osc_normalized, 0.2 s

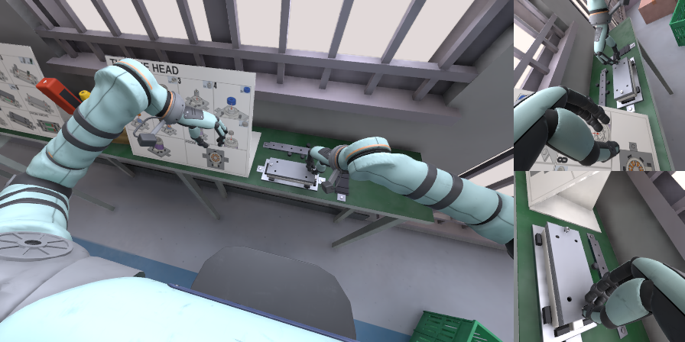R 446 -58 835, 0 0 -100, 77 64 0, 3, tips 13 30 105, 20 45 105, 6 46 105. L 402 214 943, 0 -1 -100, -50 86 -1, 23, tips 13 -22 104, 20 -57 105, 6 -57 105. Base. Head 14 52. Camera 143 19 1323, 47 15 -87, 24 -97 -4

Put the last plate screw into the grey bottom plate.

[-0.007, 0.011, -0.002, 0.000, 0.000, 0.000, 1.00, 0.000, 0.000, 0.000, 0.000, 0.000, 0.000, 0.000, 0.000, 0.000, 0.000, 0.000, 0.000, 0.000, 0.000, 0.000, 0.44, 0.000, 0.000, 0.000, 0.000, 0.000, 0.000, 0.000, 0.000, 0.000, 0.000, 0.000, 0.000, 0.000, 0.000]
